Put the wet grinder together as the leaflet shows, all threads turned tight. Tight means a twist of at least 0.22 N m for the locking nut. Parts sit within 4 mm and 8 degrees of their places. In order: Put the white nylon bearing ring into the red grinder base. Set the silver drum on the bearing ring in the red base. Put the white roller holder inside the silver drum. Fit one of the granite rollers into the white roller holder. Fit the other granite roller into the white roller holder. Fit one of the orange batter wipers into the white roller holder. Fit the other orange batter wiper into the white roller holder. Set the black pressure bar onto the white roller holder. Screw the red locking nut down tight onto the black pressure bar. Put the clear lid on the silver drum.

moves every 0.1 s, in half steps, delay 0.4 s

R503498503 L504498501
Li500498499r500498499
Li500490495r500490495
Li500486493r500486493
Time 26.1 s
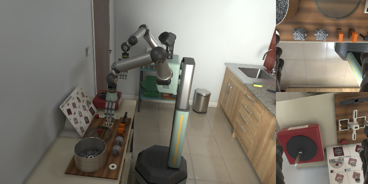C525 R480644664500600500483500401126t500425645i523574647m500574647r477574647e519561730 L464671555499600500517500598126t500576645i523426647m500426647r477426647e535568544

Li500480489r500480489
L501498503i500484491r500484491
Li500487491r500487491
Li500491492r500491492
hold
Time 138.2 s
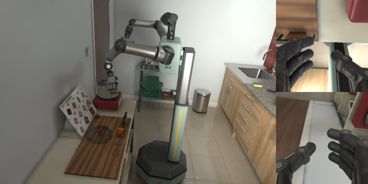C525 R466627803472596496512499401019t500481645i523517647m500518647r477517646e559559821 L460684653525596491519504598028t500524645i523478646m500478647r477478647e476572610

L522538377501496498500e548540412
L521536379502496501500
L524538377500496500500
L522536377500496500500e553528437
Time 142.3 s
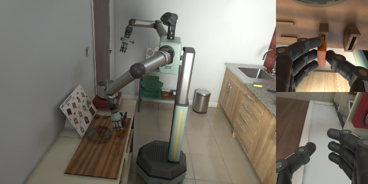C525 R466627803472596496512499401019t500481645i523517647m500518647r477517646e558559821 L476721575526596495512502599009t500513644i523490645m500487647r477488646e506599558

L502440501t500479489
L501416504
L498408514501494498500
L486414538501478498500
L476430564500458500500
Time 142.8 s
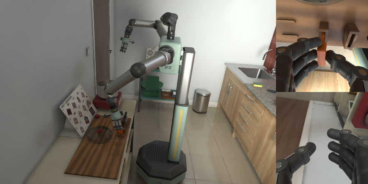C525 R466627803472596496512499401019t500481645i523517647m500518647r477517646e558559821 L476717575526596495512502599008t500513644i523490645m500487647r477488646e506598558

L467446584498444499500
L464456596499434497500
L462458601499430497500
L462458601500430500500t500479489i500509497m500516494r500513495
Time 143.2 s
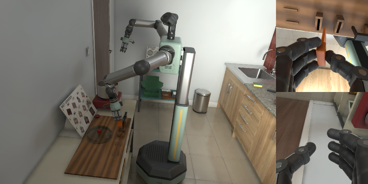C525 R466627802472596496512499401019t500481645i523517647m500518647r477517646e558559821 L474699580526596498501501600008t500512644i523489646m500487647r477488646e511592554

L464458602500430500500
L465460598500432500500
L463460599500430500500
L463460599500430500500e472494529
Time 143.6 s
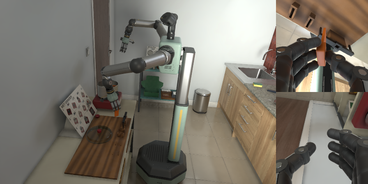C525 R466627803472596496512499401019t500481645i523517647m500518647r477517646e558559821 L465689601525596510454503589008t500512644i523489646m500487647r477488646e506590558

L464458602501430498500t500480490i500508496m500516493r500512495e468492534
L464460600501430498500e467492532
L464460600500430500500t500481491
L464458600500430500500
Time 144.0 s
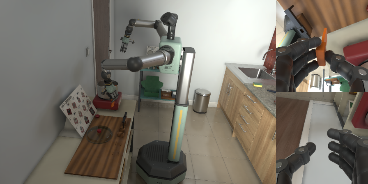C525 R466627803472596496512499401019t500481645i523517647m500518647r477517646e558559821 L457681623517596521416502555008t500512644i523490646m500486647r477489646e501589562

L465460598500430500500
L463460599500430500500
L462464601502430501500
L463468604502430501500
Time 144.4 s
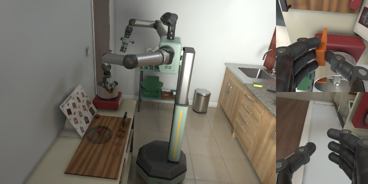C525 R466627803472596496512499401019t500481645i523517647m500518647r477517646e558559821 L448672645505596527400503506008t500512644i523490646m500486647r477489646e494587570

L463474604500430500500e452488598
L463480606500432500500e456486614
L462486608501430503500e463478625
L463494606501430503500e472480636
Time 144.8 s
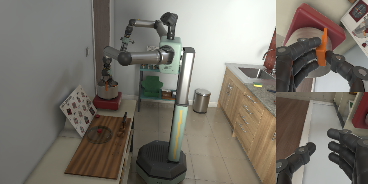C525 R466627803472596496512499401019t500481645i523517647m500518647r477517646e558559821 L439664667491596527410504456008t500512644i523490646m500487647r477489646e484586582

L462498601501434503500e483484641
L466506596501438503500e495486643
L473522571501454503500e502500614
L483538541501476503500t500482492i500507497
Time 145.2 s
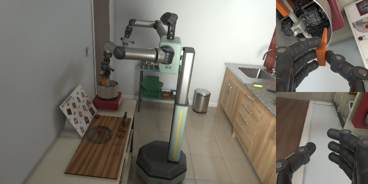C525 R466627803472596496512499401019t500481645i523517647m500518647r477517646e558559821 L430661690479596519444504417008t500512644i523490646m500487647r477489646e475583606

L493550517500490500500
L499548502
L501528496502500501500
hold
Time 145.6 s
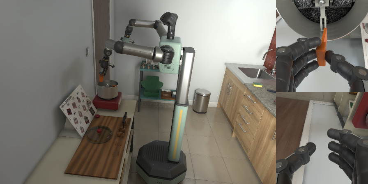C525 R466628803472596496512499401019t500481645i523517647m500518647r477517646e558559821 L423664709473596510479504402008t500512644i523490646m500486647r477489646e473580634

L503498497
hold
L503500497t500483492i500506498r500511495
L502506492507508498500
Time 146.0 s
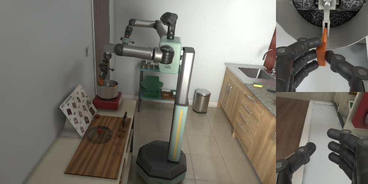C525 R466627803472596496512499401019t500481645i523517647m500518647r477517646e558559821 L422672710473596509482505402008t500512644i523490646m500487647r477489646e473586639

L502514486514514494500
L500520485i500504499
L501522490i500501500r500510496
L503528497500502500500
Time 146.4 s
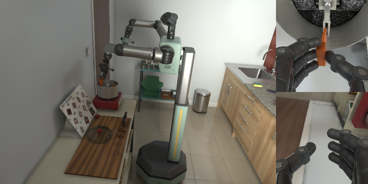C525 R466627803472596496512499401019t500481645i523517647m500518647r477517646e558559821 L422673711473596510481505402008t500512644i523489646m500487647r477489646e473586638

L504534499
L503540499t500484493i500499500
L501542498
L503540497
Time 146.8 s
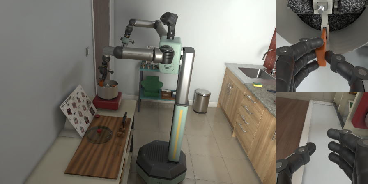C525 R466627802472596496512499401019t500481645i523517647m500518647r477517646e558559821 L422677709476595517476512404008t500512644i523493645m500486647r477489646e472589632

L503528497502500501500
L503514497
L501502496
hold
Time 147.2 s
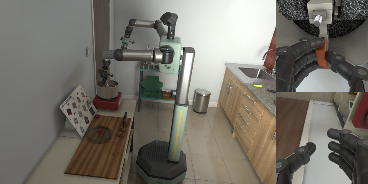C525 R466627803472596496512499401019t500481645i523517647m500518647r477517646e558559822 L422687709476596517475511404008t500512644i523492645m500486647r477489646e472595633

hold
hold
hold
L501498496
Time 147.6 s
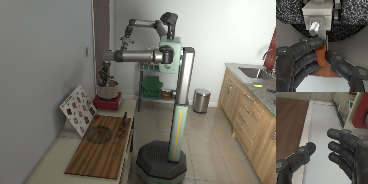C525 R466627803472596496512499401019t500481645i523517647m500518647r477517646e558559821 L422689709476595518475512404008t500512644i523492645m500486647r477489646e472597633

L502498494t500485493m500517492
hold
L501498496
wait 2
Lt500492497m500509496r500505498
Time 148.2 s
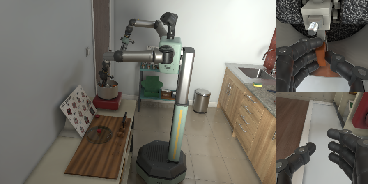C525 R466627803472596496512499401019t500481645i523517647m500518647r477517646e558559821 L422689709476595518476512404008t500512644i523492645m500486647r477489646e472597633

Lt500500501m500501500r500501500
Lt500501500i500499500m500499500r500499500
hold
Lt500501499i500498500m500499499r500499499
Li500498500
Lt500505500i500494501m500496500r500495500
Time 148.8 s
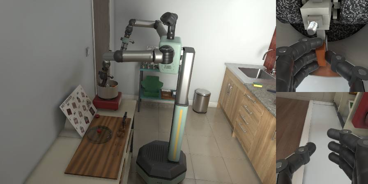C525 R466627803472596496512499401019t500481645i523517647m500518647r477517646e558559821 L422689709476595518476512404010t500513644i523492645m500486647r477489646e472597633

Lt500506500i500493501m500496500r500495500
Li500493501m500498500
Li500495501
hold
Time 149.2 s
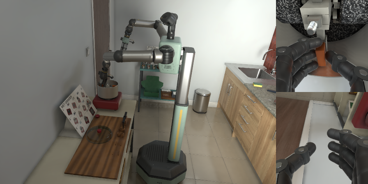C525 R466627803472596496512499401019t500481645i523517647m500518647r477517646e558559821 L422689709476595518476512404013t500515644i523491645m500484647r477487646e472597633

Lr500499501
hold
Li500499500
hold
